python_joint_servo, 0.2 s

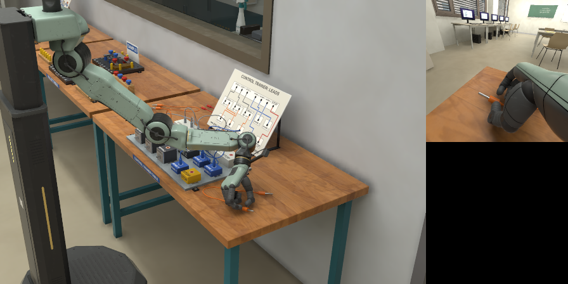R joints 35 44 45 -51 -99 142, 491 -532 11, 0 -53 -84, -98 -15 9, 9, tips 22 36 128, 24 76 130, 8 52 89, -13 48 80. Torso joints 536. Base. Camera -472 -1844 1078, 48 76 -44, 85 -53 1
arm.servo_j([0.617, 0.759, 0.778, -0.887, -1.732, 2.477])
arm.gripper.move(0.009)
arm.move_thumb(0.022, 0.036, 0.128)
arm.move_index(0.024, 0.076, 0.130)
arm.move_middle(0.008, 0.052, 0.089)
arm.move_ring(-0.013, 0.048, 0.080)
torso.move(0.536)
base.move(0.000, 0.000, 0.000)

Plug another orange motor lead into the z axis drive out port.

arm.servo_j([0.621, 0.769, 0.733, -0.881, -1.704, 2.503])
arm.gripper.move(0.010)
arm.move_thumb(0.022, 0.036, 0.129)
arm.move_index(0.024, 0.077, 0.131)
arm.move_middle(0.009, 0.053, 0.090)
arm.move_ring(-0.013, 0.049, 0.080)
